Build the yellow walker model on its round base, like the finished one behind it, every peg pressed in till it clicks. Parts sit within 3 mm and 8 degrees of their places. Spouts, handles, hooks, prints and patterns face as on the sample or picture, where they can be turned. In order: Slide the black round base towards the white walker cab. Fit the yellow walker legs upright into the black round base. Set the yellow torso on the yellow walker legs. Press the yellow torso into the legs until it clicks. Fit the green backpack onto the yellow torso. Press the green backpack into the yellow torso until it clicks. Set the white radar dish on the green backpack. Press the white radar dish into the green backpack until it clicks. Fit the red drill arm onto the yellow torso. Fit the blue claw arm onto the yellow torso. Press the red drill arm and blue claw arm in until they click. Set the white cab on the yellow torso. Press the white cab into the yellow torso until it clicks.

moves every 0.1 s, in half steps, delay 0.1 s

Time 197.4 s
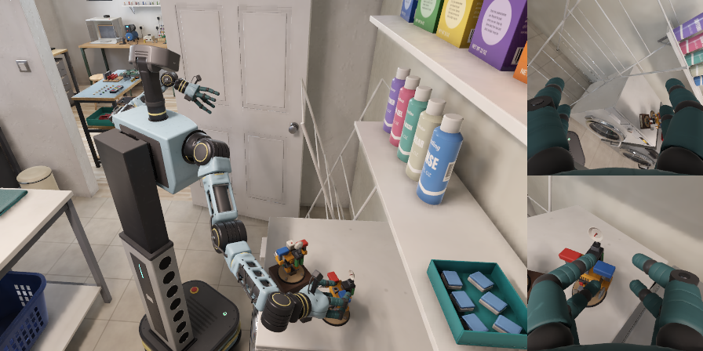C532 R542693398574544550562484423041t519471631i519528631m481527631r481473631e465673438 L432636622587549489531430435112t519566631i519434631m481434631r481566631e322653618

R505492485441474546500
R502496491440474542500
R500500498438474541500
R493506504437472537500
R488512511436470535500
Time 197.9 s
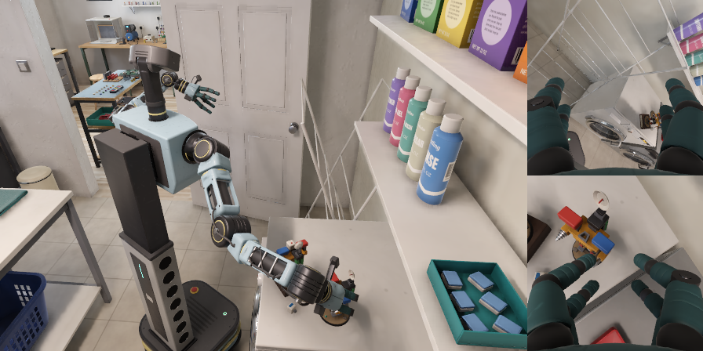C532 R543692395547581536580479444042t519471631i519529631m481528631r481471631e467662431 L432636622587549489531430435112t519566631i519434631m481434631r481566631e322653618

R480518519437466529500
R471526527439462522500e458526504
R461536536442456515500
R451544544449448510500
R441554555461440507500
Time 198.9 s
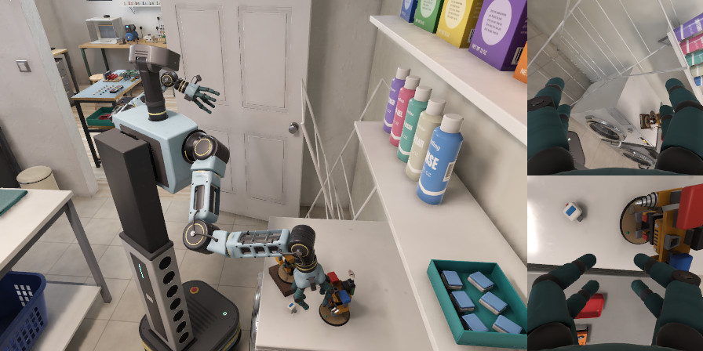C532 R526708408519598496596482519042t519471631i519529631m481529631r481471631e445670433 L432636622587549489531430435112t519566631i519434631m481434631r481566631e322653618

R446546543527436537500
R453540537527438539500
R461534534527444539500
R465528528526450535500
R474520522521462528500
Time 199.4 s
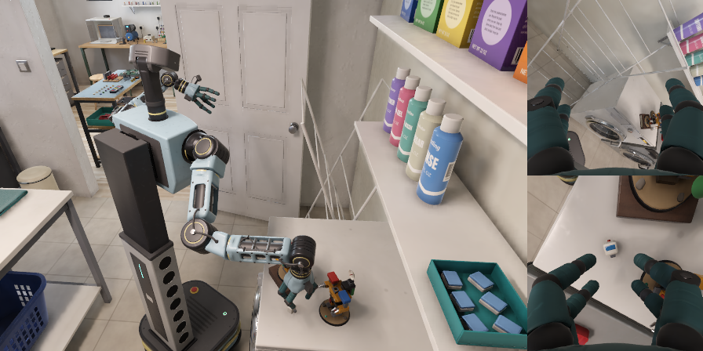C532 R516717417495599514582496557042t519471631i519529631m481529631r481471631e446668431 L432636622587549489531430435112t519566631i519434631m481434631r481566631e322653618

R481512515515474519500
R490506509509484510500
hold
hold
hold
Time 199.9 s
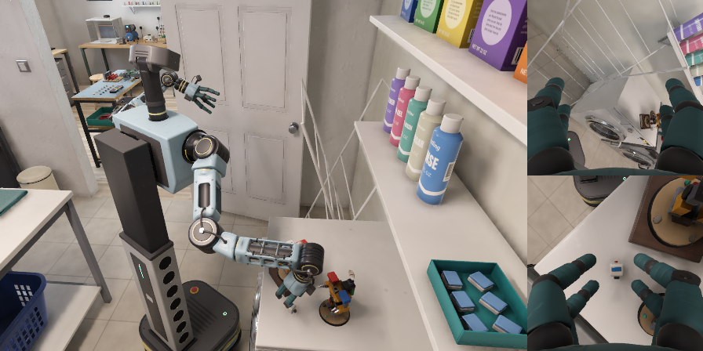C532 R512720420478595522570500571042t519471631i519529631m481529631r481471631e450666430 L432636622587549489531430435112t519566631i519434631m481434631r481566631e322653618

hold
Ri500488501
Ri500490502
Ri500489501
Ri500487500
Ri500488499
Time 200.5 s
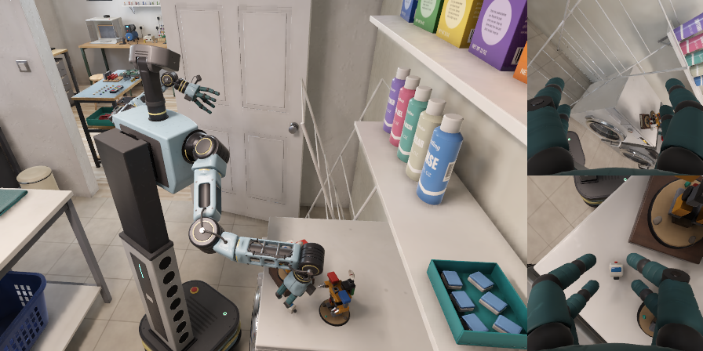C532 R512720420478595522570500571033t519471631i519520632m481529631r481471631e451666430 L432636622587549489531430435112t519566631i519434631m481434631r481566631e322653618

hold
hold
hold
hold
R496508501
R493518506
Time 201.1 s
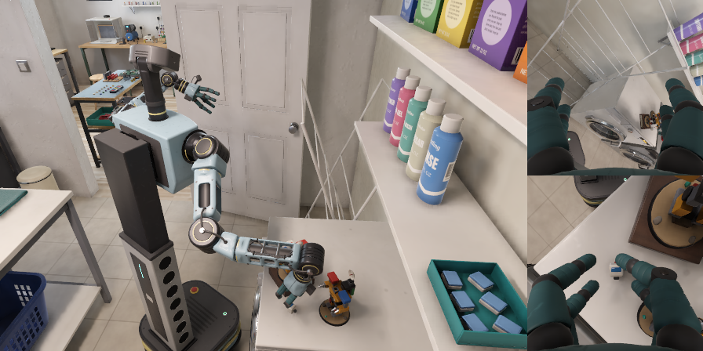C532 R512720420478595522570500571021t519471631i519508631m481529631r481471631e451666430 L432636622587549489531430435112t519566631i519434631m481434631r481566631e322653618

R490534510
R489544513
R487548513
R489544513
R490536510
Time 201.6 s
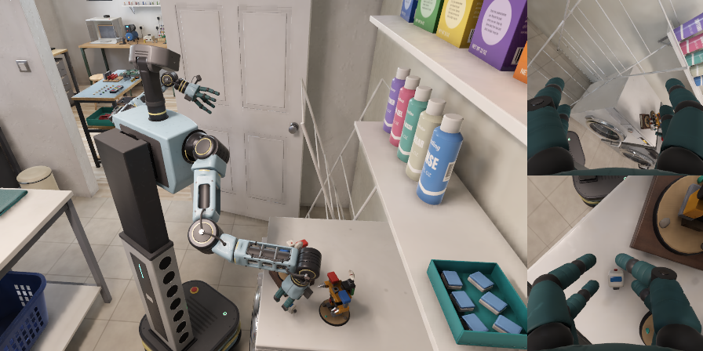C532 R510727422478595522570500571021t519471631i519508631m481529631r481471631e449668432 L432636622587549489531430435112t519566631i519434631m481434631r481566631e322653618

R493526506
R495516503
hold
hold
hold
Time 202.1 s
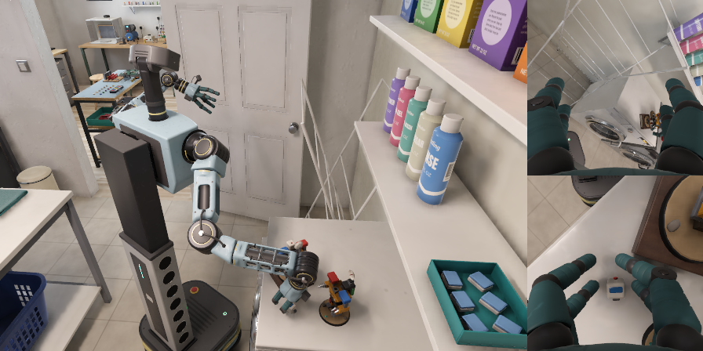C532 R509731423478595522570500571021t519471631i519508631m481529631r481471631e448670433 L432636622587549489531430435112t519566631i519434631m481434631r481566631e322653618

hold
Rm500487500r500513500
hold
Rm500486500r500514500
Rm500486498r500514498
Rm500485497r500515497
Rm500484496r500516496
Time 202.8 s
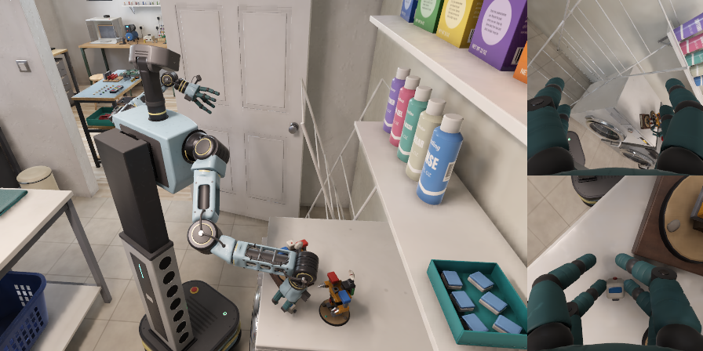C532 R509731423478595522570500571021t519471631i519508631m481518633r481482632e448670433 L432636622587549489531430435112t519566631i519434631m481434631r481566631e322653618

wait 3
R498494500
R500486500
R500472500502504498500
R502460498505508493500
R505454497511520485500
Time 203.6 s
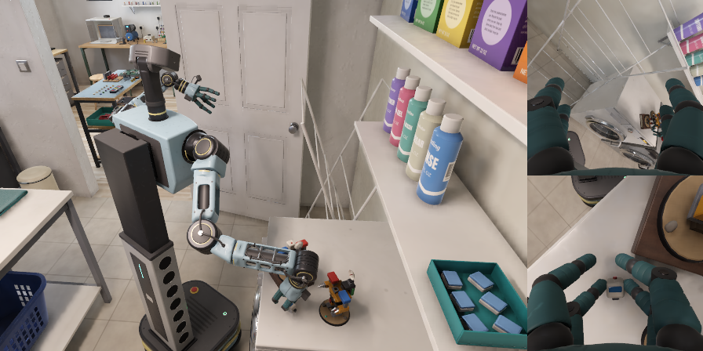C532 R509729423479595522570499571021t519471631i519508631m481517633r481482633e448669433 L432636622587549489531430435112t519566631i519434631m481434631r481566631e322653618

R509454494519530477500
R513460493526542469500
R516466490533550464500
R520468487536554461500
R524466486538556460500
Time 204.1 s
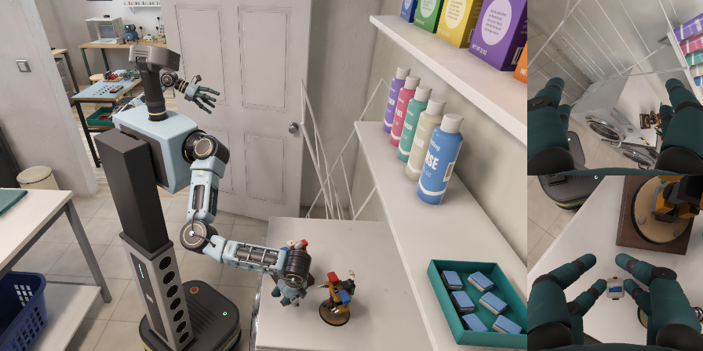C532 R512721423499593536581480554021t519471631i519508631m481517633r481482633e443671434 L432636622587549489531430435112t519566631i519434631m481434631r481566631e322653618

R531458485541556464500
R538450485546554467500
R541442482553552473500
R543438482559548478500
R541438480563544481500
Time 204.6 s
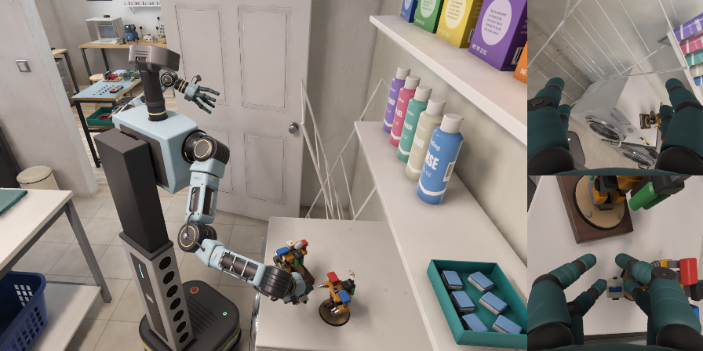C532 R519712420536576554586450512021t519471631i519508631m481517633r481482633e441677440 L432636622587549489531430435112t519566631i519434631m481434631r481566631e322653618

R539438481564542483500
R536436479564544485500
R535432482562546486500
R535434484563548488500
R538440487563548488500
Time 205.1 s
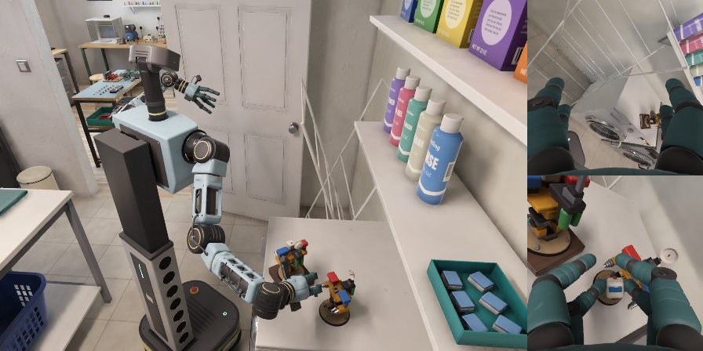C532 R527699417561545565577446465021t519471631i519508631m481517633r481482633e447679441 L432636622587549489531430435112t519566631i519434631m481434631r481566631e322653618

R535456490565544487500
R532470495566542485500
R526486498568538482500
R523494501567536479500
R517500504568534474500
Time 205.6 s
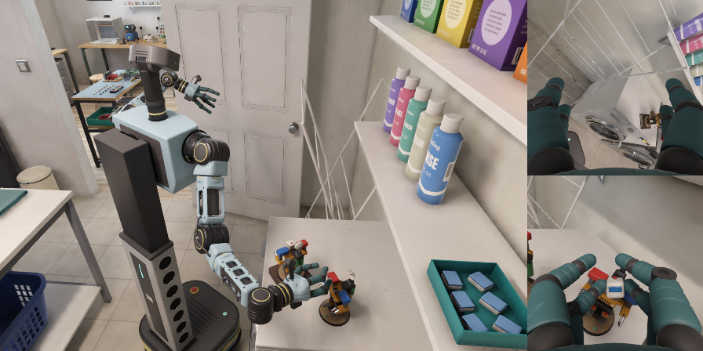C532 R534691415581516557558462428021t519471631i519508631m481517633r481482633e449686449 L432636622587549489531430435112t519566631i519434631m481434631r481566631e322653618

R515502505566534473500
R516512507560530474500
R515522505552526478500
R516536507539518483500
R513542505526512488500
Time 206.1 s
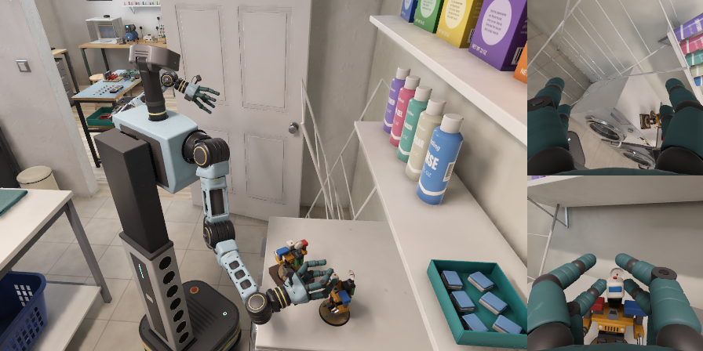C532 R538690415591478535534494406021t519471631i519508631m481517633r481482633e453694463 L432636622587549489531430435112t519566631i519434631m481434631r481566631e322653618

R511540504
R507532503506504499500
R504520501502502500500
hold
hold
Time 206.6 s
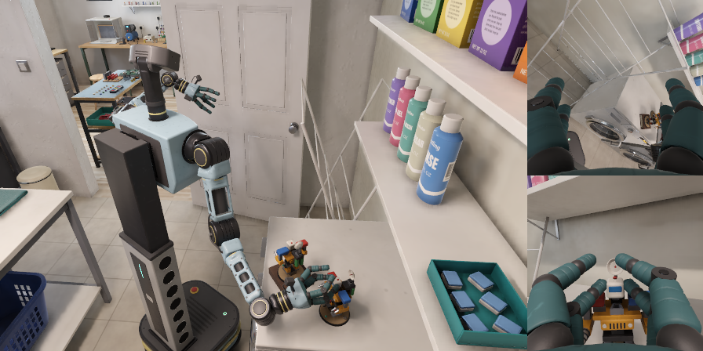C532 R541697416592469526529503404021t519471631i519508631m481517633r481482633e456695467 L432636622587549489531430435112t519566631i519434631m481434631r481566631e322653618

hold
hold
R498504498500500498500
R498508498501500496500
R498512498
R498514498501500496500
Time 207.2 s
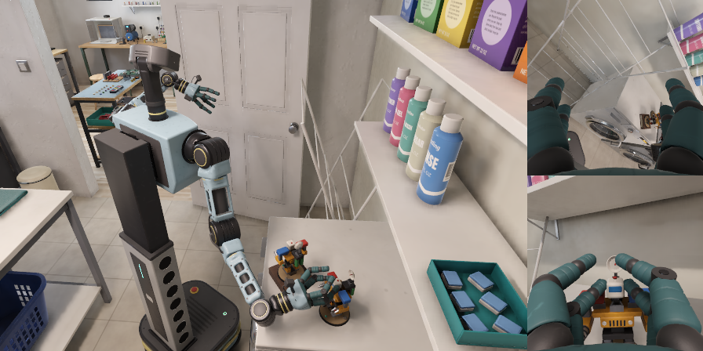C532 R541698416591468526529503404021t519471631i519508631m481517633r481482633e457695466 L432636622587549489531430435112t519566631i519434631m481434631r481566631e322653618

R498516498
R498514498
hold
hold
hold
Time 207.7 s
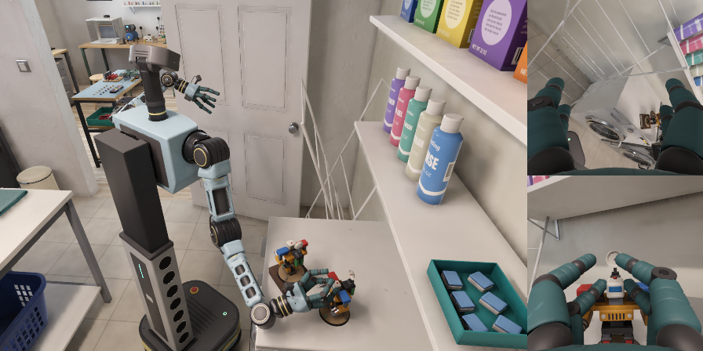C532 R540701416591467526529503404021t519471631i519508631m481517633r481482633e458694465 L432636622587549489531430435112t519566631i519434631m481434631r481566631e322653618

R500500500
hold
hold
hold
Rm500505500r500495500
Rm500512500r500488500
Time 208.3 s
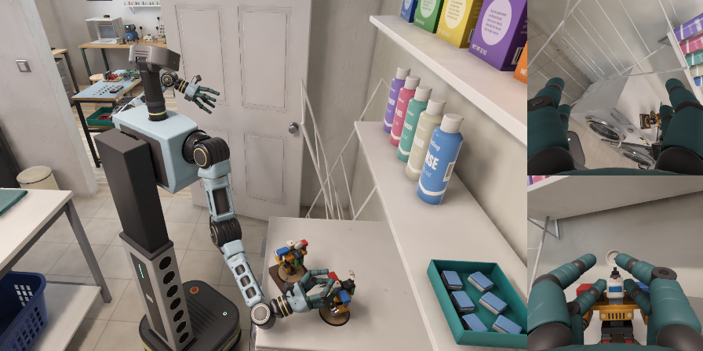C532 R540701416591467526529503404021t519471631i519508631m481517633r481482633e458694465 L432636622587549489531430435112t519566631i519434631m481434631r481566631e322653618

Rm500514500r500487500
Rm500510499r500490499
Rm500501499r500499499
Rm500496499r500504499
hold
